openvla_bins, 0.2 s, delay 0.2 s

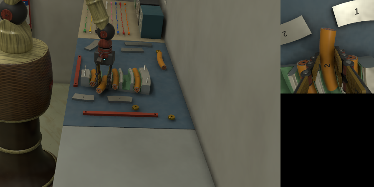R -184 -47 1776, -10 85 52, -98 -17 9, 31. Base. Camera 935, 10 -85 -51

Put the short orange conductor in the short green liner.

128 132 129 139 130 127 89 128 128 128
